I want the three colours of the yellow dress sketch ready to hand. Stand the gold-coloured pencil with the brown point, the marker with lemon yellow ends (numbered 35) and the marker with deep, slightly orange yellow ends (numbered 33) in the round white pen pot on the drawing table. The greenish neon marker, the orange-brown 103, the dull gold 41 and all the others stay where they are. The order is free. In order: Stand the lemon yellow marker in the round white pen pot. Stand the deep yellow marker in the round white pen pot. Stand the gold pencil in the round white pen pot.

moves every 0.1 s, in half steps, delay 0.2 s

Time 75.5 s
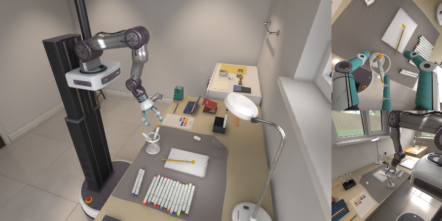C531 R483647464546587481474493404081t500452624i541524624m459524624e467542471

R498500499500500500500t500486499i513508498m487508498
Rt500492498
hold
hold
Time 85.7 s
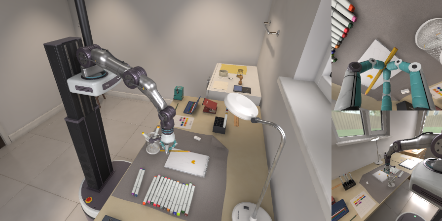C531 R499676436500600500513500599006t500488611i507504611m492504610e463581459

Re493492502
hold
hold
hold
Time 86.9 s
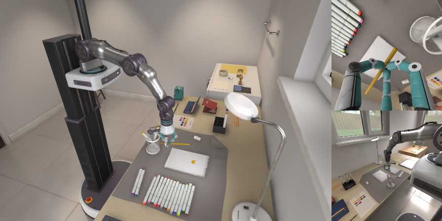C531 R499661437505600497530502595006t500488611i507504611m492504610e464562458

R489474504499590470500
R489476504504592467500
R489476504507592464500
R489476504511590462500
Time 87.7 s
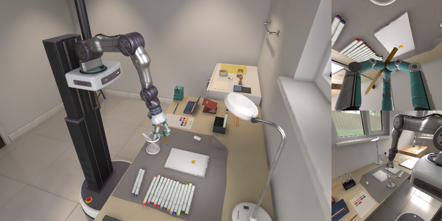C531 R495651438535591477593465503006t500488611i507504611m492504610e462544459

R485478506530580449500
R484480507532576446500
R484482507536574444500
R482482506538570443500
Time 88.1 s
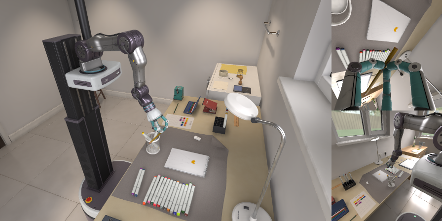C531 R493646439552579467553440440006t500488611i507504611m492504610e462544459

R482482506540568440500
R481484507544564438500
R478484508546560436500
R478486508547556435500
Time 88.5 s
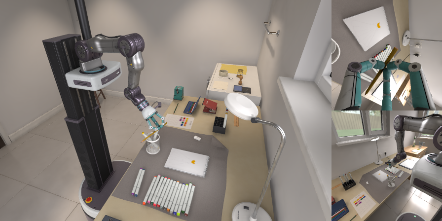C531 R490642440563566459498449414006t500488611i507504611m492504610e463549458

R477488509548550433500
R474490509540540440500
R474494509531528450500
R476502506516516469500
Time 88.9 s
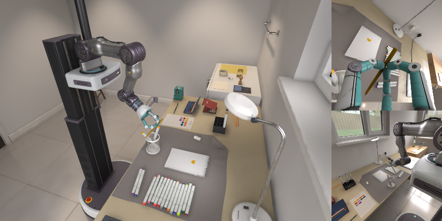C531 R486639442573549452449493414006t500488611i507504611m492504610e463560457

R479508506504506483500
R487508503
hold
R498500499
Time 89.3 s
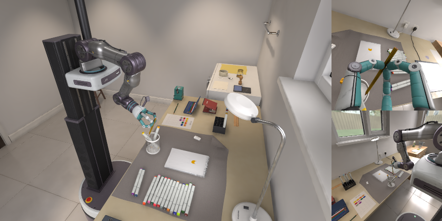C531 R482639444577539449440513421006t500488611i507504611m492504610e462569457

R498498499500500500500
R498500499
R501508498
R504520498
R501534498
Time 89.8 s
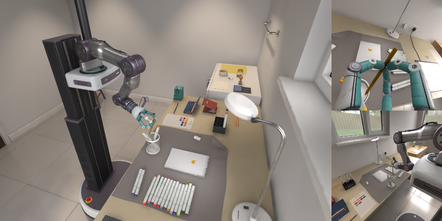C531 R482640444577539449440513421006t500488611i507504611m492504610e462569457

R497544500500500497500
R488548505497500495500
R478548510496500492500
R477542512496500492500
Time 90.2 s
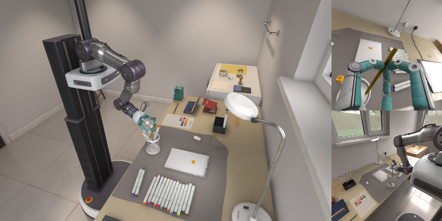C531 R481650445578536448441513420006t500488611i507504611m492504610e461579458

R480534512498500493500
R482524509500500494500
R486516507
R493508502
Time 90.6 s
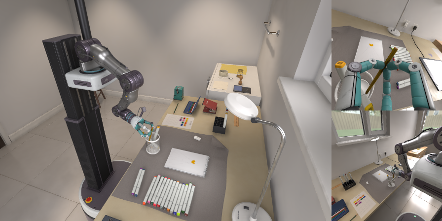C531 R478656447579531447441515421006t500488611i507504611m492504610e457590460

R497502500500500500500
hold
R498500499
hold
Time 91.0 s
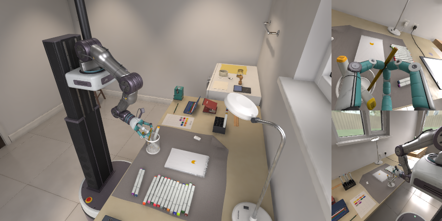C531 R477657447579531447441515421006t500488611i507504611m492504610e457592460

hold
hold
R498500499
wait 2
R498502499
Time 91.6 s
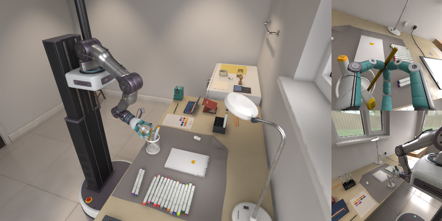C531 R477657447579531447441515421006t500488611i507504611m492504610e457592460

R494506500500500497500
R493508502
R493508502500500497500
R493508502500500497500
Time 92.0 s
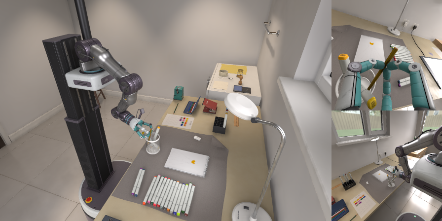C531 R476659447579530447441515421005t500488611i507504611m492504610e456594461

R493510502
R495510503500500497500
R493510505
R493510505501500498500
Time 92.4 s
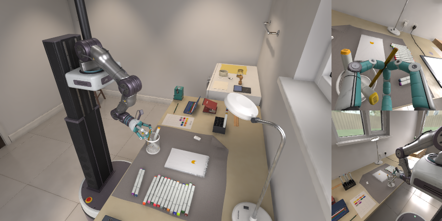C531 R475661448580528447441516421005t500488611i507504611m493504610e455596462

R495510503503500497500
R494510500
R494510500500500497500
R495510503500500497500
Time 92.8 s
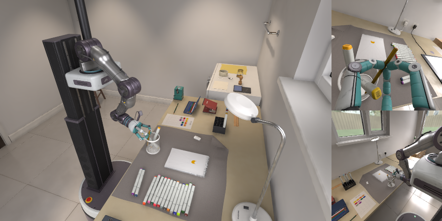C531 R474663449580527447441518421005t500488611i507504611m493504610e454599463

R495510503
R496510502503500497500
R496510502
R496510502503500497500
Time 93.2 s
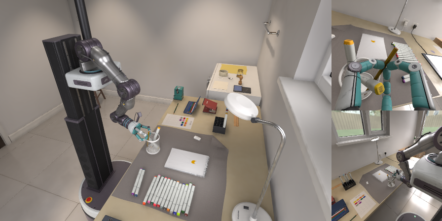C531 R474665450580526447442519421005t500488611i507504611m493504610e452602464

R496510502
R499508502501500498500
hold
hold
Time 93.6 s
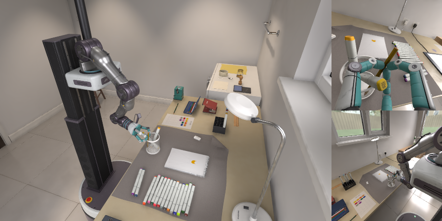C531 R473667450581525447442521422005t500488611i507504611m493504610e451604465

R498500499
hold
Ri498499497m502499498
Rt500501499i502501498m499501499
Rt500497500i506503500m495503501
Rt500496500i507504501m493504501
Rt500495500i507504501
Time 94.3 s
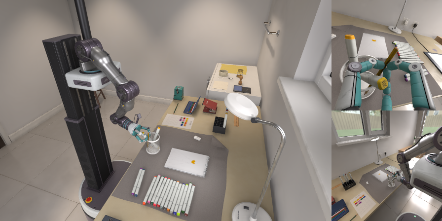C531 R473667451581525447442521422007t500488611i508504610m492505610e451604465

Rt500497500i504502500
Rt500499500i502501500
hold
R498498499502500501500
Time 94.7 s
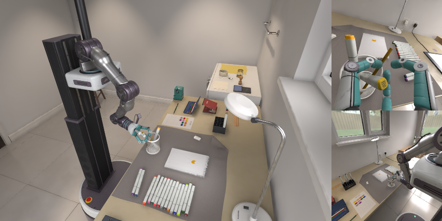C531 R473667451581525447442521422020t500483611i514508611m486508611e451604465

R495490496502502504500
R492482494505502509500
R492472494508502515500
R491462492513502522500
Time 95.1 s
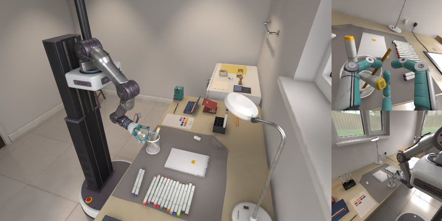C531 R472665450579529447440521422020t500483611i514508611m486508611e453601463

R492448491518502528500
R495440491523502532500
R499438492526502535500
R501440493526502535500t500493500i506504500m494504500
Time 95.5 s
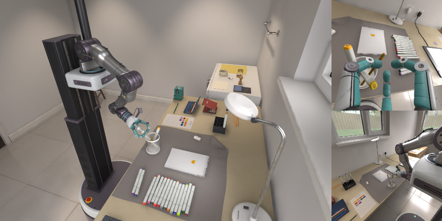C531 R471654449569554452434518427020t500483611i514508611m486508611e459582457

R501444493523502532500
R500450494521502528500t500490501i508505500m492505500
R500454494519502527500t500488504i512507504m488507504
R500458494518502523500t500493501i507504501m493504501
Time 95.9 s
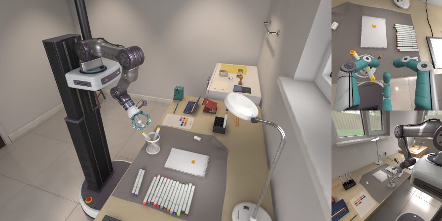C531 R470645448555574460430515430033t500476611i520512611m480512611e461553455

R500464494515500520500t500493504i512507509m488507509
R501472496511500517500t500495503m492505507
R500480497510500513500t500491508i507504507m493504507
R498486499506500508500
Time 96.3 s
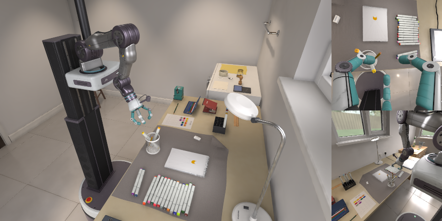C531 R470637448543585469428511432059t500466615i532519619m468519619e457534457

hold
hold
hold
hold
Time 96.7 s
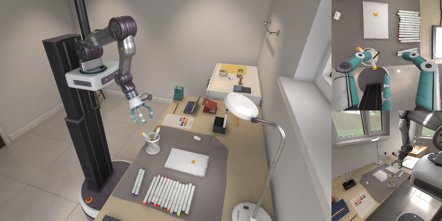C531 R470636448540587471427511432067t500460622i535520621m465520621e456530458

hold
hold
hold
hold
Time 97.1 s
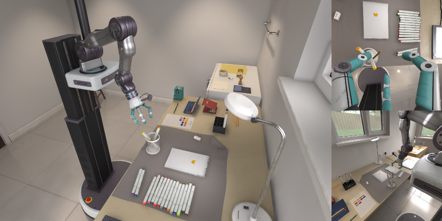C531 R470636448540587471427511432068t500460622i535520621m465520621e456530458

hold
hold
hold
hold
